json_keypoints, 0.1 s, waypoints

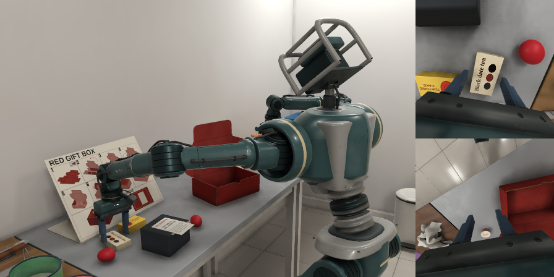R 440 -198 962, 15 0 -99, 0 100 0, 48. L 445 553 816, -1 1 -100, -11 99 1, 72. Base. Camera -602 1022 1390, 75 -62 -23, -64 -76 -2
{"right": {"points": [421.9, -198.0, 1080.4, 439.6, -232.2, 961.8, 439.5, -164.1, 961.7]}, "left": {"points": [446.3, 552.1, 935.8, 440.1, 598.8, 816.3, 450.2, 507.9, 815.3]}, "base": [0.0, 0.0, 0.000]}

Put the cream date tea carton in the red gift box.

{"right": {"points": [422.0, -197.2, 1079.0, 440.5, -231.8, 960.6, 440.6, -163.7, 960.3]}, "left": {"points": [445.6, 552.9, 916.4, 439.8, 597.7, 797.0, 449.4, 510.7, 796.0]}, "base": [-0.5, 0.0, 0.000]}
